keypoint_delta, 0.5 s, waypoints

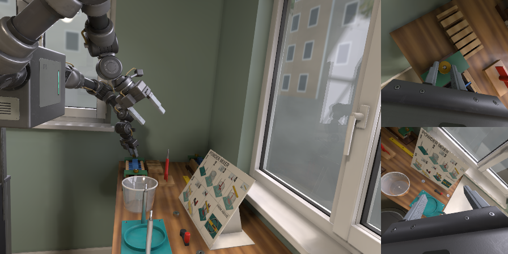R -127 118 869, 65 71 28, 74 -50 -46, 90. L -315 465 1539, 26 87 43, 86 -1 -51, 29. Base. Camera 580, 2 16 99, 100 -10 0

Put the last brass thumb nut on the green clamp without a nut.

R500500500 L500500500509500495492501505 B500500500
